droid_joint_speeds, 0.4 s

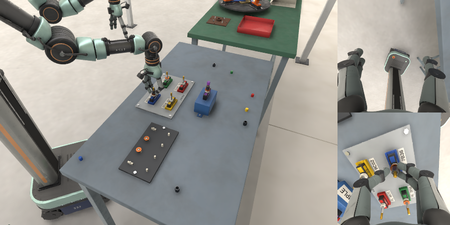R joints 31 -6 54 -5 -86 -117, 574 -185 886, -1 0 -100, -50 86 0, 16, tips 0 -17 146, 12 15 146, -12 16 146. L joints 19 4 93 4 -111 109, 509 259 994, 0 0 -100, 31 -95 0, 126, tips 0 75 145, 12 -74 147, -12 -74 147. Torso joints 885. Base. Camera 382 -944 1512, 23 67 -70, 94 -33 0

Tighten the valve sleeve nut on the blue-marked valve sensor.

[0.01, -0.02, -0.02, -0.03, 0.01, -2.02, 0.95, 0.000, 0.013, 0.000, 0.000, -0.010, 0.000, 0.000, -0.010, 0.000, 0.00, 0.00, 0.00, 0.00, 0.00, 0.00, 0.00, 0.000, 0.000, 0.000, 0.000, 0.000, 0.000, 0.000, 0.000, 0.000, 0.000, 0.000, 0.000, 0.000]
